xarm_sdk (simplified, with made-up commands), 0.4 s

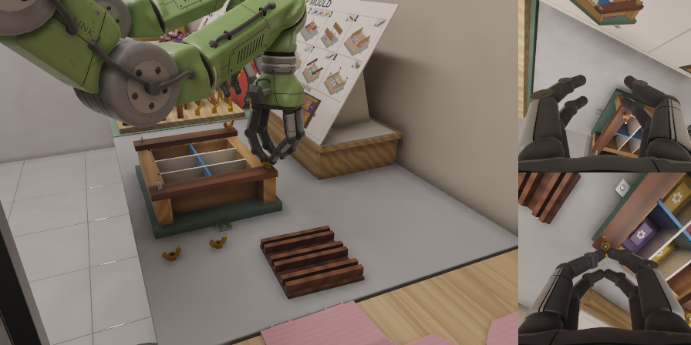R 424 -32 99, -8 -8 -99, -65 76 -1, 0, tips 17 -5 146, 18 11 147, -18 6 146, -18 -8 146. L 468 254 135, 0 0 -100, 37 -93 0, 54, tips 19 35 146, 18 -35 146, -18 -35 147, -18 35 146. Base. Camera 138 -651 407, 34 82 -45, 92 -38 -1
right.set_servo_cartesian([423.6, -31.8, 98.7, -179.5, -6.2, -139.5])
right.set_gripper_position(0)
right.move_thumb(17.2, -4.9, 146.3)
right.move_index(18.4, 10.9, 146.7)
right.move_middle(-18.4, 5.5, 146.1)
right.move_ring(-18.4, -7.8, 145.8)
left.set_servo_cartesian([468.4, 254.5, 135.5, -180.0, 0.1, 21.8])
left.set_gripper_position(364)
left.move_thumb(18.9, 35.3, 146.2)
left.move_index(18.4, -34.8, 146.2)
left.move_middle(-18.4, -35.0, 146.6)
left.move_ring(-18.4, 35.4, 146.3)
base.move(0.0, 0.0, 0.0)

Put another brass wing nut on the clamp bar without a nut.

right.set_servo_cartesian([423.3, -31.7, 102.5, -179.5, -6.2, -139.5])
right.set_gripper_position(109)
right.move_thumb(17.7, -17.0, 146.0)
right.move_index(18.4, 19.7, 146.7)
right.move_middle(-18.4, 15.4, 146.2)
right.move_ring(-18.4, -16.6, 145.9)
left.set_servo_cartesian([468.5, 254.6, 135.3, -179.9, 0.1, 21.8])
left.set_gripper_position(369)
left.move_thumb(18.9, 35.5, 146.2)
left.move_index(18.4, -35.1, 146.3)
left.move_middle(-18.4, -35.9, 146.6)
left.move_ring(-18.4, 35.7, 146.3)
base.move(-0.1, -0.1, 0.0)
